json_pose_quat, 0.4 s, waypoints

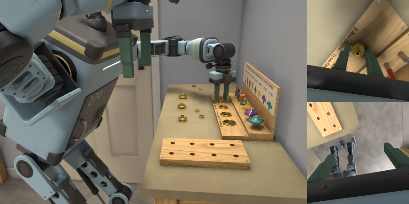R 349 -275 301, 1 -1 -100, 0 -100 1, 110. L 536 332 39, 0 1 -100, 83 56 0, 34. Base. Camera 509 -751 396, -25 91 -33, 97 25 -4
{"right": {"position": [0.349, -0.275, 0.301], "rotation": [0.003, 1.000, 0.000, 0.003], "gripper": 0.110}, "left": {"position": [0.536, 0.332, 0.039], "rotation": [0.002, -0.467, -0.884, -0.002], "gripper": 0.034}, "base": [0.000, 0.000, 0.000]}

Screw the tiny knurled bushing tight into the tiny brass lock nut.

{"left": {"position": [0.536, 0.332, 0.038], "rotation": [0.002, -0.462, -0.887, -0.001], "gripper": 0.023}}
